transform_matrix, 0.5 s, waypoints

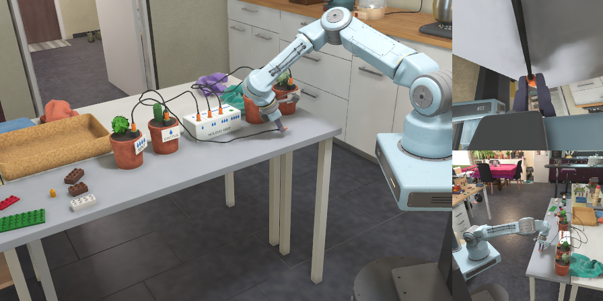R 479 -237 799, -43 -14 -89, 29 -96 1, 12. Base. Camera 537 1239 1484, 8 -88 -46, -100 -7 -4
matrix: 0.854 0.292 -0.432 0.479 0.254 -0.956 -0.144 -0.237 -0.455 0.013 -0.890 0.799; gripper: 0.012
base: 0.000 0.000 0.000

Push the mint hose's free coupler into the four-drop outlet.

matrix: 0.949 0.310 0.051 0.527 0.309 -0.891 -0.332 -0.248 -0.058 0.331 -0.942 0.870; gripper: 0.000
